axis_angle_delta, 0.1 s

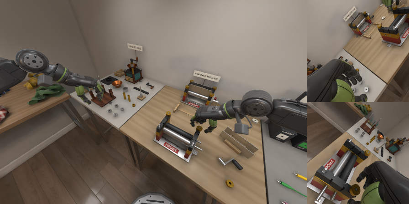R 399 -182 142, 0 0 -100, 50 87 0, 27, tips 15 18 124, 15 76 125, 7 43 74, -9 40 66, -21 39 60. L 451 306 231, -1 0 -100, -64 77 0, 30, tips 15 -24 125, 21 -69 126, 4 -69 126, -13 -69 122, -27 -71 109. Base. Camera 105 7 551, 74 6 -67, 8 -100 0

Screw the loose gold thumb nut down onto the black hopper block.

right position: 0.0 0.0 0.0; rotation: 0.98 0.17 0.03 0.2; gripper: 2.6; thumb: 0.0 0.2 0.0; index: 0.0 -0.3 0.0; middle: 0.0 0.0 0.0; ring: 0.0 0.0 0.0; little: 0.0 0.0 0.0
left position: 0.0 0.0 0.0; thumb: 0.0 0.0 0.0; index: 0.0 -0.1 0.0; middle: 0.0 0.0 0.0; ring: 0.0 0.1 0.0; little: 0.0 0.0 0.0
base: 0.0 0.0 0.0
